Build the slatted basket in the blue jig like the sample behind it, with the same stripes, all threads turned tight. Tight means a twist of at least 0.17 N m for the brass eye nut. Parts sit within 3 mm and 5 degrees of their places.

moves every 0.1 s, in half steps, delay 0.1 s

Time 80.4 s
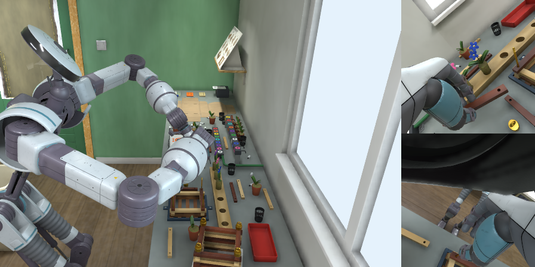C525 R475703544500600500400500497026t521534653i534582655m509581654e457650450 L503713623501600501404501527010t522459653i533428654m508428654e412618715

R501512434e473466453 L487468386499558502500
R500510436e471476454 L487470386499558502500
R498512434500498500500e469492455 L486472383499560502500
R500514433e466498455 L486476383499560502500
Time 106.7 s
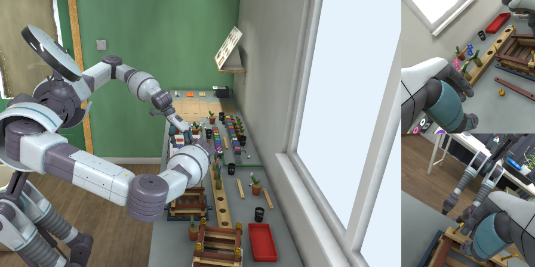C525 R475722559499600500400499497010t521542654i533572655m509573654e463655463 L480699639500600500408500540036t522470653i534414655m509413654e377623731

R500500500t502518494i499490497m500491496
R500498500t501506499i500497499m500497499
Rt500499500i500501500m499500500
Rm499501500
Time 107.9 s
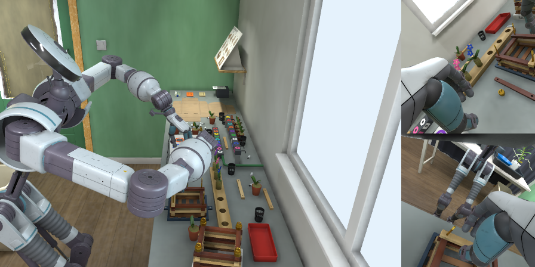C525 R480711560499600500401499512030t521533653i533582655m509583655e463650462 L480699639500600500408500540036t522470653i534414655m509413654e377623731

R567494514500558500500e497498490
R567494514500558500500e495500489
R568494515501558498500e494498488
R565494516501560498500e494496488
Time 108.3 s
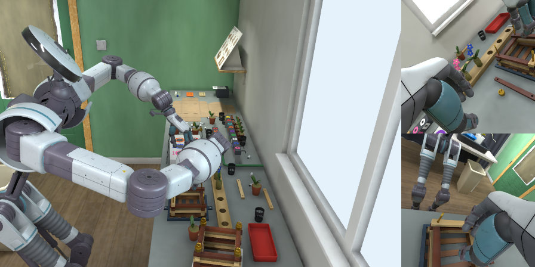C525 R494709564498600499414499551030t521532654i533583655m509584655e463649460 L480699639500600500408500540036t522470653i534414655m509413654e377623731

R565496516501560498500e495498489
R567496514501558498500e495496489
R567498514500558497500e495494489
R568500515501560496500e497492490 L500500500
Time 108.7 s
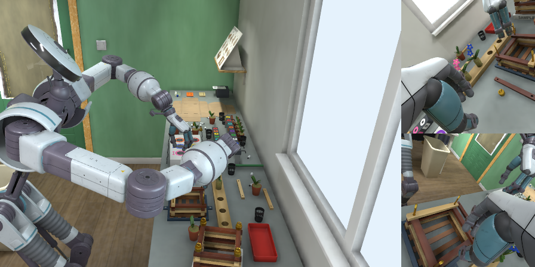C525 R508707567498600499444499583030t521532654i533583655m509584655e462648459 L480699639500600500408500540036t522470653i534414655m509413654e377623730

R565504516502558497500e497492490
R565504516501558498500
R567502514500560497500
R565504516501560496500
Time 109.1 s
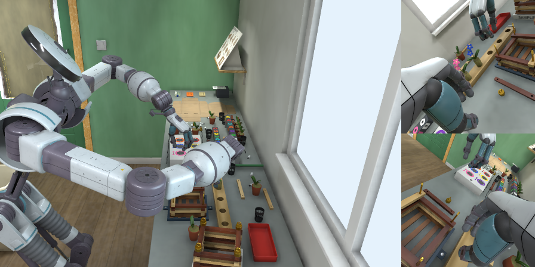C525 R522708571498600500484500599030t521532654i533583655m509584655e463646458 L480699639500600500408500540036t522470653i534414655m509413654e377623731

R565504516501558496500e505476506
R565504516501558498500e509470514
R567502517500558497500e512468521
R566506518500558497500e513470527
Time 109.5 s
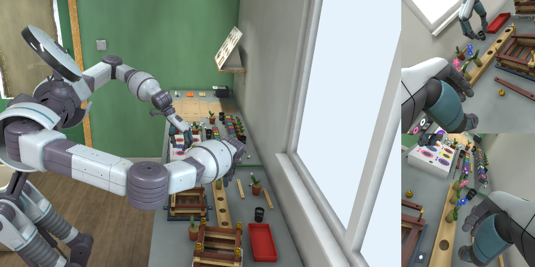C525 R536708574498600500528501596030t521532654i533583655m509584655e464641461 L480699639500600500408500540036t522470653i534414655m509413654e377623731

R566504518501558496500e515466533
R565504516501560496500
R565504516500560497500
R564504517500558497500
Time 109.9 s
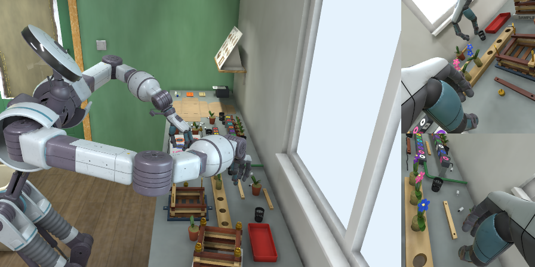C525 R551709578498600501566501575030t521532654i533583655m509584655e467634468 L480699639500600500408500540036t522470653i534414655m509413654e377623730

R567504517498558496500e522482568
R567506517497558498500e521484577
R566504518497558498500e519492583 L500500500
R564504517498558496500e516500586
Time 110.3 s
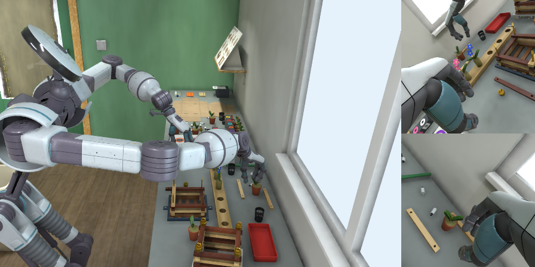C525 R565710582498600501591502541030t521532654i533583655m509584655e471631482 L480699639500600500408500540036t522470653i534414655m509413654e377623730

R552504513498548496500e512504578
R537504510498534496500e506502559
R519502504497518498500
R504504501498506499500
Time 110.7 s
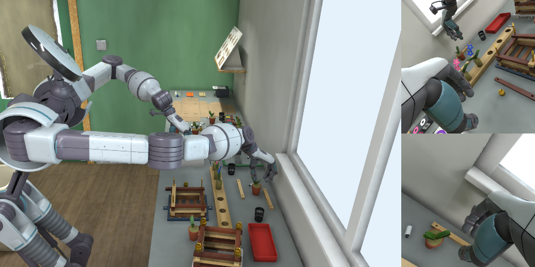C525 R576711585499600501600501507030t521532654i533583655m509584655e474632498 L480699639500600500408500540036t522470653i534414655m509413654e377623730

hold
hold
hold
hold
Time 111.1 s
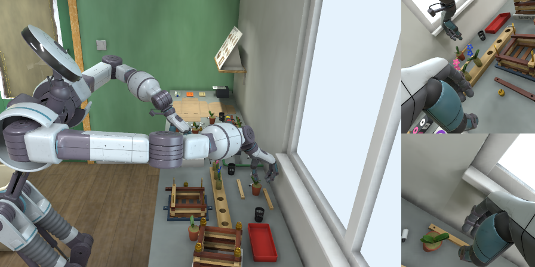C525 R577711585499600501600501504030t521532654i533583655m509584655e474632499 L480699639500600500408500540036t522470653i534414655m509413654e377623730

hold
R502502501
hold
hold
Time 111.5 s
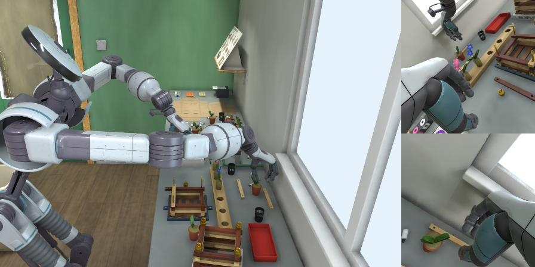C525 R577711585499600500600501504030t521532654i533583655m509584655e474632499 L480699639500600500408500540036t522470653i534414655m509413654e377623731

hold
R516544502
R532588501
R527616500e500572547
R517606500e497558538
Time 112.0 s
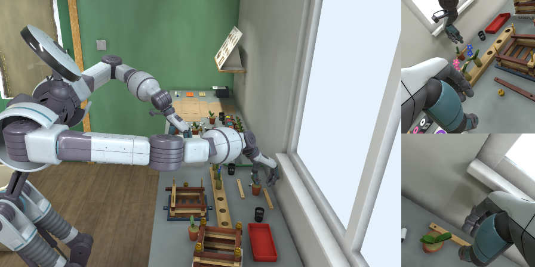C525 R580720585499600500600501504030t521532654i533583655m509584655e474639504 L479699639500600500408500540036t522470653i534414655m509413654e377623730

R506576499
R500540500
hold
R497506500
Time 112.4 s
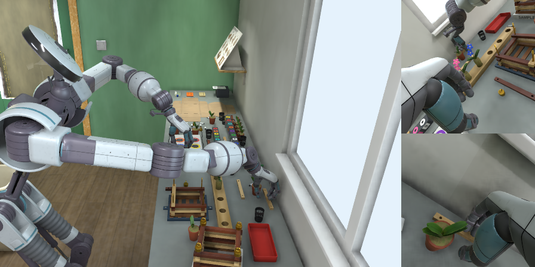C525 R582736585499600500600501504030t521532654i533583655m509584655e473648510 L480699639500600500408500540036t522470653i534414655m509413654e377623731

R500504500
hold
R500502497
R497504490m501500500
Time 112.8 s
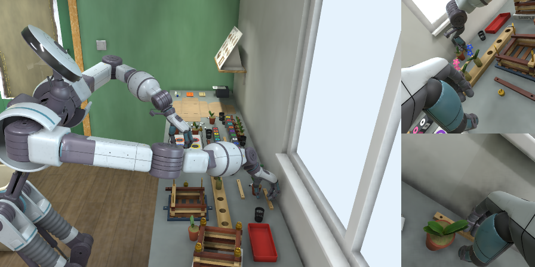C525 R582737585499600501600501504030t521532654i533583654m509584654e473648510 L480699639500600500408500540036t522470653i534414655m509413654e377623731

R494504481
R491504469
R489504457
R487504453
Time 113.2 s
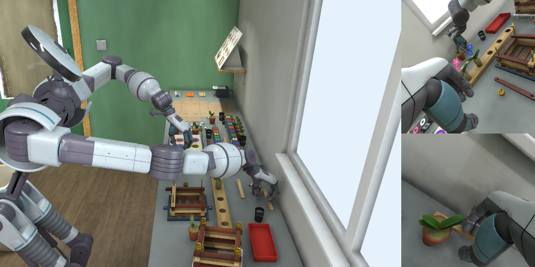C525 R581737582500600500600500504030t521532654i533583654m509584654e473648505 L480699639500600500408500540036t522470653i534414655m509413654e377623731

R487504453
R486504455i501501500m499500500
R487504456
R490504463
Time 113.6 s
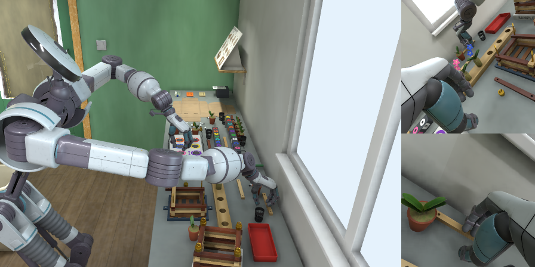C525 R578737572500600501600500504030t521532654i534583654m509583654e472647494 L480699639500600500408500540036t522470653i534414655m509413654e377623731

R493504472
R496504485
Ri499500501
hold
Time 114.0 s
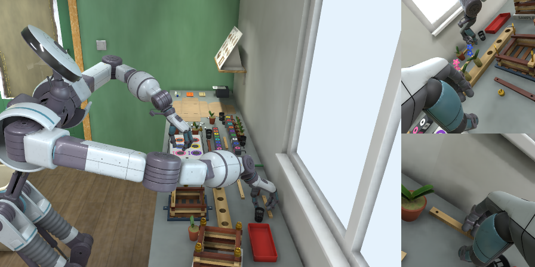C525 R577737566500600501600500504030t521532654i534584654m509583654e472646487 L480699639500600500408500540036t522470653i534414655m509413654e377623731

hold
R500494500500500500500t500499500i500502500m501501500
R503488502t500498500i500503500m501502500
R513490512
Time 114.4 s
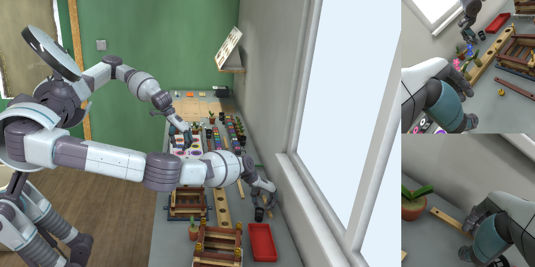C525 R577736566500600501600500504031t521532654i534584655m509584654e472646487 L480699639500600500408500540036t522470653i534414655m509413654e377623731

R522496524i500501500m500501500
R526502532499502502500i500499500
R528504530
R517520520
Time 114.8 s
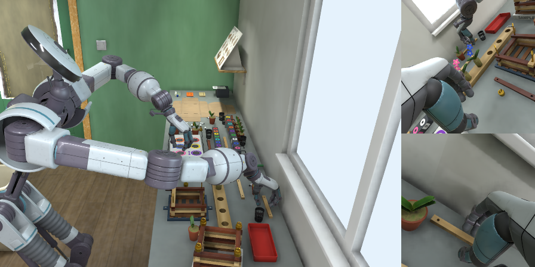C525 R581735570499600501600501504034t521531654i534586655m509585654e473647494 L480699639500600500408500540036t522470653i534414655m509413654e377623730

R506534505
R500528497
hold
hold
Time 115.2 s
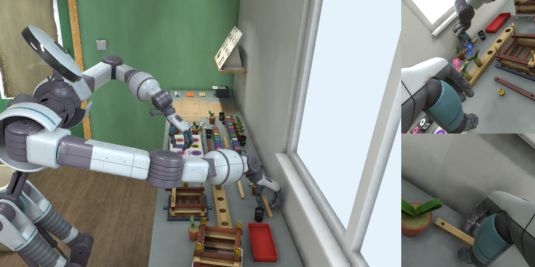C525 R583739573499600500600501503034t521530654i534585655m509585654e472651500 L480699639500600500408500540036t522470653i534414655m509413654e377623731

R500506500
Rt500502500i500497500m500498500
R500506500t500506500i500493500m500495500
R499506502
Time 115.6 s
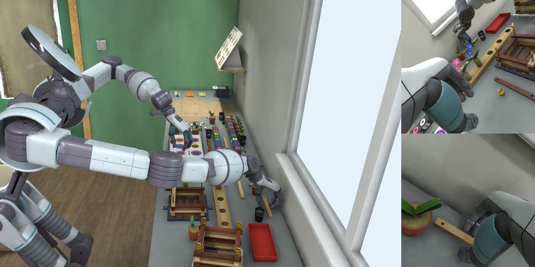C525 R583739573499600500600501503033t522531653i534584655m509585654e472651500 L480699639500600500408500540036t522470653i534414655m509413654e377623731

Rt500506499i500493499m500495500
R502506501t500507499i500493499m500495500
Ri500494500m500495500
Ri500495500m500495500
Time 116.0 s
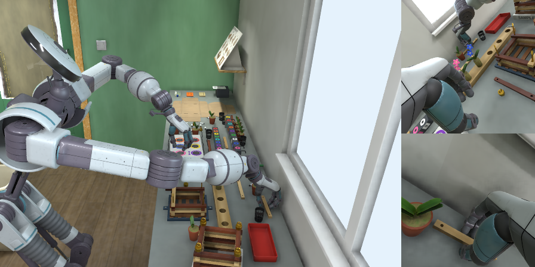C525 R583739573499600500600501504021t521536653i534575654m509578654e472651500 L480699639500600500408500540036t522470653i534414655m509413654e377623731

Rt500504500i500495500m500495500
Rt500499500i500499500m500495500
Rm500495500
Rt501506499i499496499m500498499
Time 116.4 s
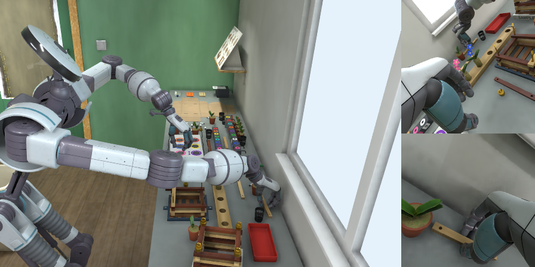C525 R583739573499600500600501503013t521538653i534571655m509573655e473651500 L480699639500600500408500540036t522470653i534414655m509413654e377623731

Rt501515496i499492497m499496497
Rt502524493i498489496m499492495
Rt503525492i498489496m499490495
R500500500
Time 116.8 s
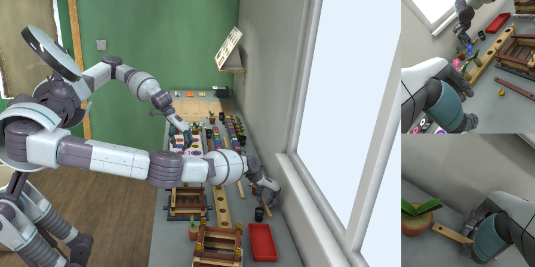C525 R583740573499600500600501504011t521539653i534569654m509572654e472651500 L480699639500600500408500540036t522470653i534414655m509413654e377623731

R501478498i498489496e502480494
R500450497e503462485
R491410499e504442471
R478388499e500432456
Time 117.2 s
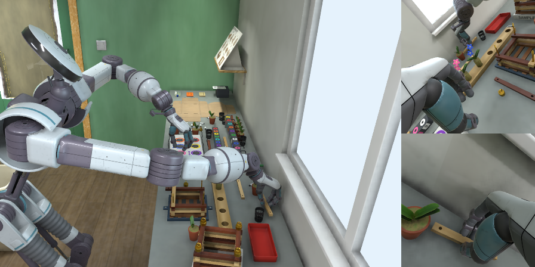C525 R583735573499600500600501503010t521540653i534570655m509572654e473647498 L480699639500600500408500540036t522470653i534414655m509413654e377623730

R474374498e499426454
R467384498e496430458
R444422499e492446450
R419464495e488462439
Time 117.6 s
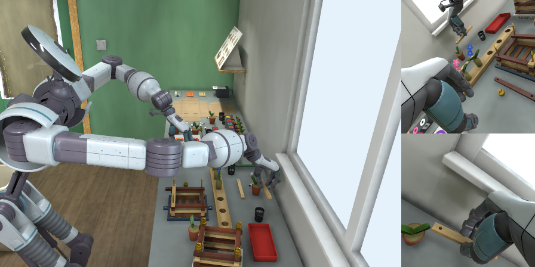C525 R578710573500600500600500503010t521540653i534570655m509572654e473632489 L480699639500600500408500540036t522470653i534414655m509413654e377623731

R398486494e482474430
R383488494e479476427
R373490494e478480432
R372494496e478482439
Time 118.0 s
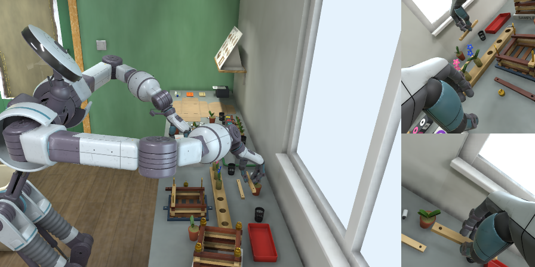C525 R558704571501600500600499503010t521540653i534570655m509572654e469625474 L480699639500600500408500540036t522470653i534414655m509413654e377623731

R375492495e477478446
R375492495e478480452
R373492494e481488459
R378494495e483490465
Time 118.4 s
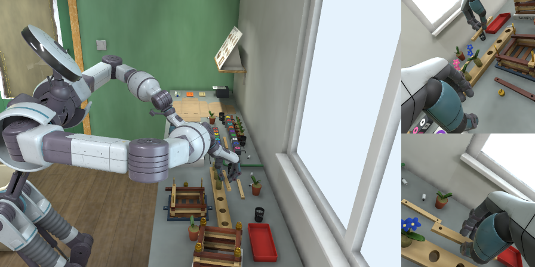C525 R531702570501600500600499503010t521540653i534570655m509572654e464621462 L480699639500600500408500540036t522470653i534414655m509413654e377623731

R401494497e488492476
R428494497e490490483
R461500499
R487502501
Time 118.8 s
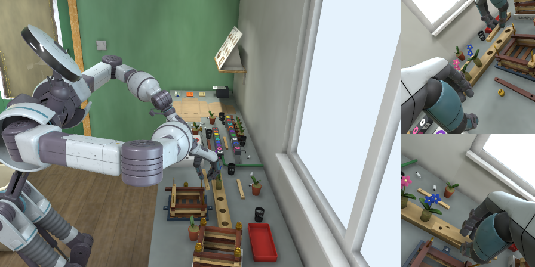C525 R509701568501600500600499503010t521540653i534570655m509572654e461620456 L480699639500600500408500540036t522470653i534414655m509413654e377623730

hold
hold
hold
hold
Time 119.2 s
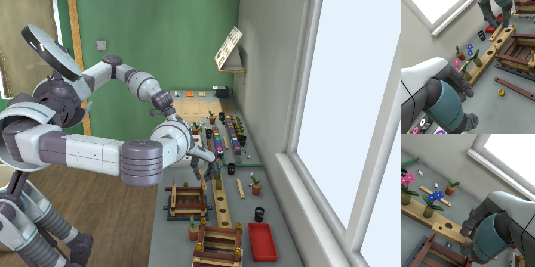C525 R508701568500600500600500503010t521540653i534570655m509572654e461619456 L480699639500600500408500540036t522470653i534414655m509413654e377622730

R498498499
hold
hold
Ri497488495
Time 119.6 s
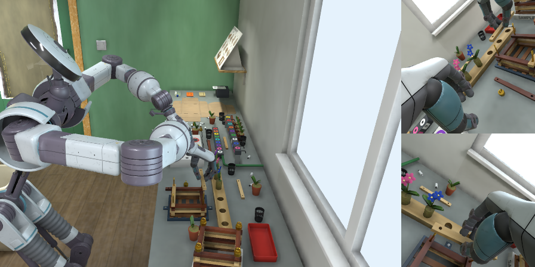C525 R507701568499600500600501504010t521540653i534570655m509572654e461619455 L480699639500600500408500540036t522470653i534414655m509413654e377622730

hold
hold
R502510501501506498500
R504522501504512498500
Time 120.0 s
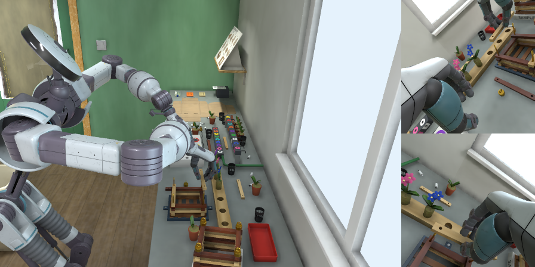C525 R508701568500600500600500503010t521540653i534569654m509571654e461619455 L480699639500600500408500540036t522470653i534414655m509413654e377622730

R504530501504510498500
R502528501
R499526502
R500522500
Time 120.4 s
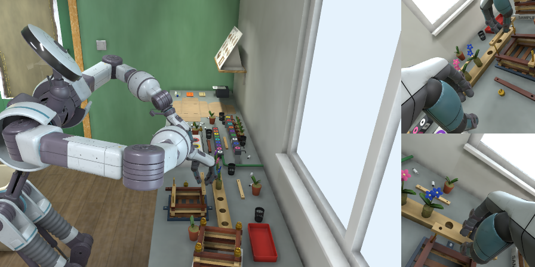C525 R508707568501600502600499497010t521540653i534569654m509571654e462624456 L480699639500600500408500540036t522470653i534414655m509413654e377622730

R500514500e502502501
hold
hold
hold
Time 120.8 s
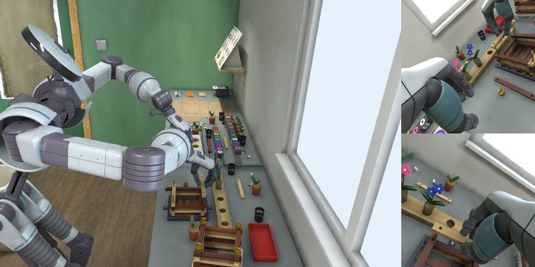C525 R508709569501600502600499497010t521540653i534569654m509571654e463625457 L480699639500600500408500540036t522470653i534414655m509413654e377623730

R500522500499500502500
R500544500
R500556500499500502500e506528509
R503552500499500502500e506524512
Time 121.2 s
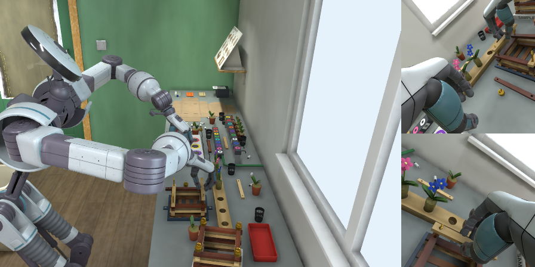C525 R508715569500600501600500498010t521540653i534569654m509571654e463628458 L480699639500600500408500540036t522470653i534414655m509413654e377623730

R501540498e504518508
R500522500
R499508502
hold
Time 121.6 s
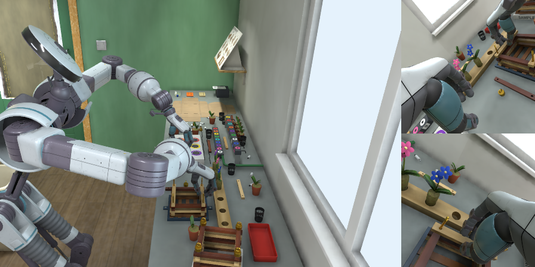C525 R508722568499600501600501497010t521540653i534569654m509571654e464632459 L480699639500600500408500540036t522470653i534414655m509413654e377623731

hold
hold
Rt502512497i499494498m499495498 L500474500
R500500500t501500500i500499500m500499500 L500450500
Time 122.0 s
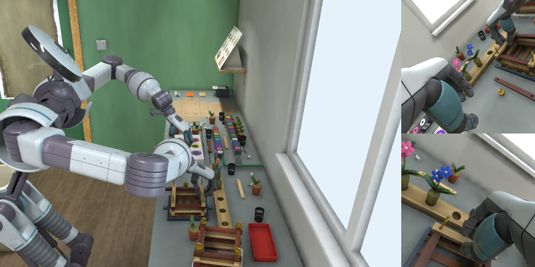C525 R508722569499600501600501497010t521540653i534570654m509572654e464632459 L480699639500600500408500540036t522470653i534414655m509413654e377623731

Rt500499500i500501500m500501500 L500438500
L500444500
Rt500500499i500501500m500501500 L500464500
R500494500t500499500i500501500m500501500 L500488500
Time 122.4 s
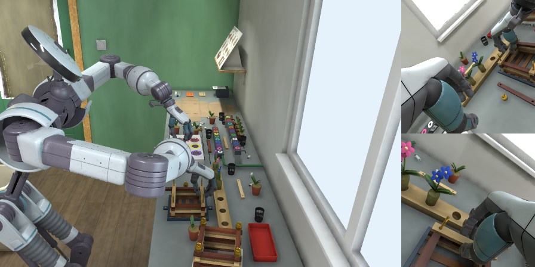C525 R508722569499600501600501497014t521538653i534571655m509573654e464632459 L480687639500600500408500540036t522470653i534414655m509413654e375622731

R500456500t500496500i500505500m500506500
R500414500t500492500i500512500m500510500e492452487
R500390500t500491500i500513500m500511500e491438489
R500388500t500495500e490436490
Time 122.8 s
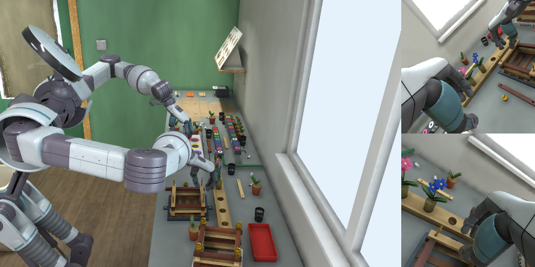C525 R508710569500600501600500498028t521532653i534579655m509581654e463627458 L480686639500600500408500540036t522470653i534414655m509413654e375621731

R500390500t500499500e489436492
R500390500e488438493
R500392500e488446496
R502390501e485444497 Le500498500
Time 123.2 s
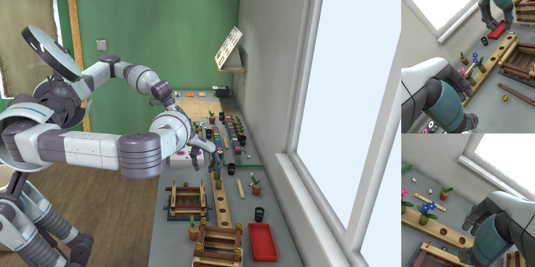C525 R508687568500600501600500498036t521529653i534586655m509586654e461614456 L480686639500600500408500540036t522470653i534414655m509413654e375621731

R500390500e485444497
R500398500e486448499
R500436500
R500480500
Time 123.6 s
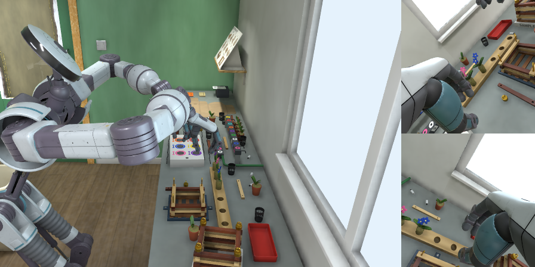C525 R508664569500600501600500498036t521529653i534586655m509586654e457602455 L480686639500600500408500540036t522470653i534414655m509413654e375621731

hold
hold
R500500500
hold
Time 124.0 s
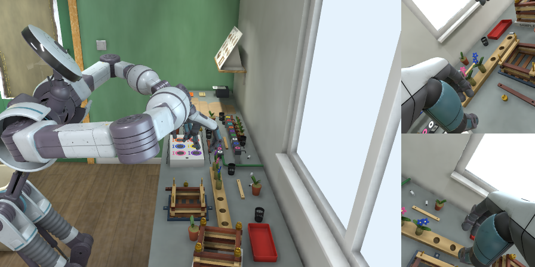C525 R508664568499600501600501498036t521529653i534586655m509586654e457601455 L480686639500600500408500540036t522470653i534414655m509413654e375621731

R500506500e506524499 L500504500e502512501
R500520500500500503500e518578496 L500518500e503544502
R503540500e526628494 L500538500e502576504
R503554500e527650500 L503550500e502594504
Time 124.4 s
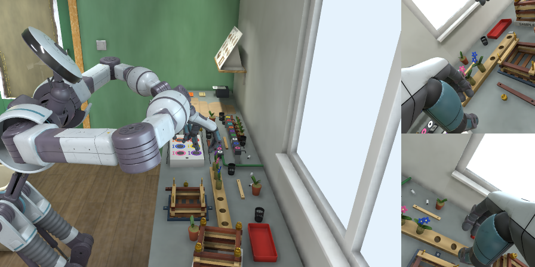C525 R508666569498600501600502498036t521529653i534586655m509586654e459608455 L479689639500600500408500540036t522470653i534414655m509413654e375625731

R502558501e525652506 L503554500499500502500e503594502
R500558500e522648511 L500558500e502588501
R498552499e516630512 L499552502e500578503
R497548500e514616515 L499546502e499570502
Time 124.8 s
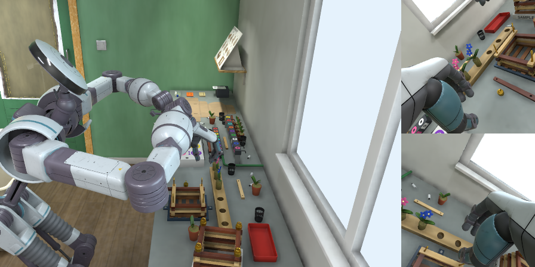C525 R508679568498600501600502498036t521529653i534586655m509586654e464640455 L480701639499600500408499540036t522470653i534414655m509413654e376644732

R499542502e513604517 L500540500e500564500
R500542500e511602518 L501540498e502562501
R500538500e511606523 L501538498501500498500e500564500
R500532500e510606527 L500532500e500562500
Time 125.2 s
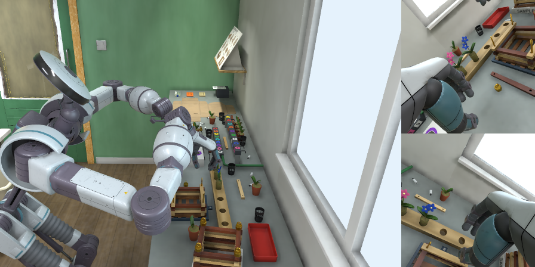C525 R508688568498600501600502498036t521529653i534586655m509586654e466663458 L480710639499600500408499540036t522470653i534414655m509413654e376658732

R499520502e509594531 L500520500e500554500
R499506502498502499500e506564526 L500506500498498499500e500534500
Re502526514
L500500500500500500500
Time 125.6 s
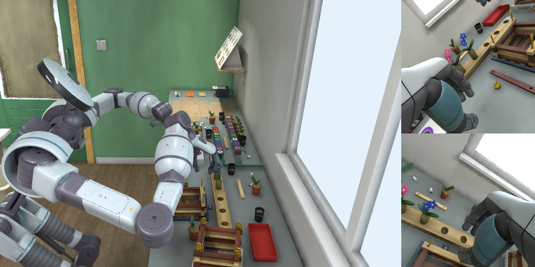C525 R508691569499600501600501497036t521529653i534586655m509586654e468683464 L480713639500600500408500539036t522470653i534414655m509413654e376669732

R498502499 L500502500
hold
Re499492494
Re500468483
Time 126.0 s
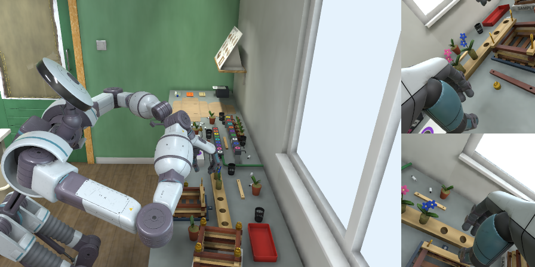C525 R508691568499600501600501497036t521529653i534586655m509586654e468683464 L480714639500600500408500539036t522470653i534414655m509413654e376669732

Re499446474
Re499436474
Re498434476
Re495436476
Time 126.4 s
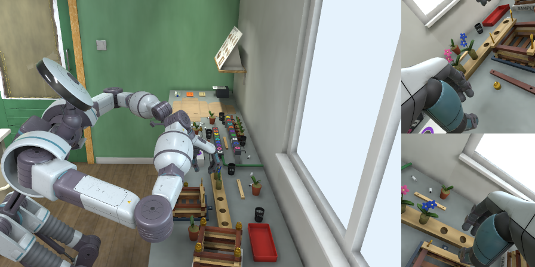C525 R508691568499600500600501497036t521529653i534586655m509586654e468673460 L480714639500600500408500539036t522470653i534414655m509413654e376669732

Re494434478
Re493434482
Re492436484
Re491434486
